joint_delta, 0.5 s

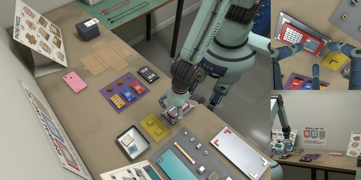R joints 1 28 115 -1 27 11, 442 -7 878, 5 -1 -100, 98 -19 5, 63, tips 0 -39 142, 35 20 142, -35 20 142. Torso joints 280. Base. Camera 801 137 1548, -41 -42 -81, -65 76 -6

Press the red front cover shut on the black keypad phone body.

R492386554508576501579t500457505i536521505m464521505
